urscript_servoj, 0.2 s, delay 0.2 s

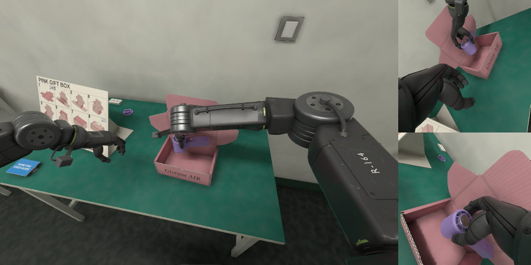R joints 91 11 -100 95 53 -73 83, 529 72 161, -1 -1 -100, 98 17 -1, 44, tips 13 8 104, 20 66 105, 5 63 105, -9 36 47, -18 35 43. L joints 78 85 -82 124 91 -51 -6, 432 276 191, 0 0 -100, -71 70 0, 31, tips 13 -18 104, 17 -61 105, 3 -61 105, -10 -62 102, -23 -63 91. Torso joints 730. Base. Camera 135 3 603, 70 0 -71, 0 -100 0
servoj([1.5913, 0.1914, -1.7521, 1.6655, 0.9272, -1.2668, 1.4554]) # right
rq_move(114) # right
set_thumb([0.013, 0.008, 0.104]) # right
set_index([0.020, 0.066, 0.105]) # right
set_middle([0.005, 0.063, 0.105]) # right
set_ring([-0.009, 0.036, 0.047]) # right
set_little([-0.018, 0.035, 0.043]) # right
servoj([1.3593, 1.4804, -1.4226, 2.1728, 1.5802, -0.8867, -0.1091]) # left
rq_move(158) # left
set_thumb([0.013, -0.018, 0.104]) # left
set_index([0.017, -0.061, 0.105]) # left
set_middle([0.003, -0.061, 0.105]) # left
set_ring([-0.010, -0.062, 0.102]) # left
set_little([-0.023, -0.063, 0.091]) # left
set_torso([0.730])
set_base([0.000, 0.000, 0.0000])

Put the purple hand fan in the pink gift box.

servoj([1.5815, 0.1025, -1.7736, 1.5225, 0.9359, -1.2126, 1.4311]) # right
rq_move(162) # right
set_thumb([0.014, 0.028, 0.102]) # right
set_index([0.018, 0.055, 0.103]) # right
set_middle([0.005, 0.054, 0.103]) # right
set_ring([-0.009, 0.035, 0.047]) # right
set_little([-0.018, 0.034, 0.044]) # right
servoj([1.3596, 1.4805, -1.4205, 2.1749, 1.5812, -0.8884, -0.1071]) # left
set_middle([0.003, -0.062, 0.105]) # left
set_ring([-0.010, -0.061, 0.102]) # left
set_base([0.000, 0.000, 0.0002])
